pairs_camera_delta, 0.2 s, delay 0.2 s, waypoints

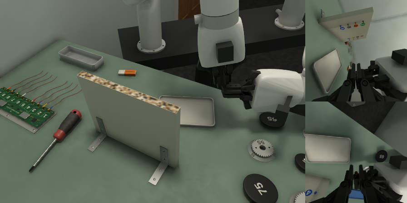R 175 -61 619, 21 73 65, 98 -15 -15, 13. L 198 -26 606, -100 3 5, -5 -82 -57, 3. Camera 1339, -6 -70 -71

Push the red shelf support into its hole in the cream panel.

R: position x=+1 y=-1 z=+9 rotation rx=-18.3 ry=+1.6 rz=+3.6 | L: position x=+0 y=+0 z=+0 rotation rx=+0.0 ry=+0.3 rz=+0.0 grip=-3
